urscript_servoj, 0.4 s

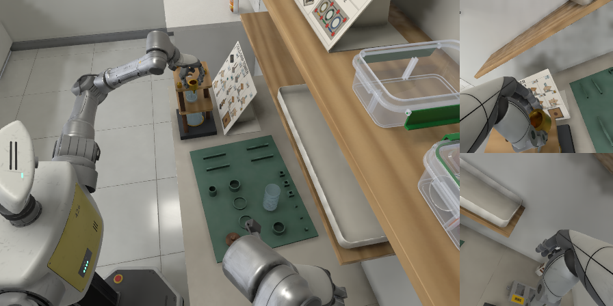R joints 92 58 -47 87 -107 96 -135, 657 -170 529, 0 0 -100, 100 0 0, 104, tips 9 -10 133, 25 112 135, 7 113 135, -11 113 131. L joints -29 73 54 122 66 -90 40, 374 681 373, 0 0 -100, -84 -55 0, 34, tips 14 -25 134, 26 -74 135, 7 -76 135, -11 -47 60. Torso joints 796. Base. Camera 510 -342 1200, 1 62 -78, 100 -1 0
servoj([1.6126, 1.0129, -0.8281, 1.5140, -1.8597, 1.6810, -2.3575]) # right
rq_move(0) # right
set_thumb([0.009, -0.010, 0.133]) # right
set_index([0.025, 0.112, 0.135]) # right
set_middle([0.007, 0.113, 0.135]) # right
set_ring([-0.011, 0.113, 0.131]) # right
servoj([-0.5137, 1.2774, 0.9501, 2.1247, 1.1587, -1.5786, 0.6905]) # left
rq_move(172) # left
set_thumb([0.014, -0.025, 0.134]) # left
set_index([0.026, -0.074, 0.135]) # left
set_middle([0.007, -0.076, 0.135]) # left
set_ring([-0.011, -0.047, 0.060]) # left
set_torso([0.796])
set_base([0.000, 0.000, 0.0000])

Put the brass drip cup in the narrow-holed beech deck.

servoj([-0.5246, 1.3171, 1.0071, 1.8588, 1.1545, -1.5454, 0.5302]) # left
rq_move(208) # left
set_thumb([0.016, -0.038, 0.131]) # left
set_index([0.025, -0.067, 0.133]) # left
set_middle([0.007, -0.069, 0.133]) # left
set_ring([-0.011, -0.046, 0.060]) # left
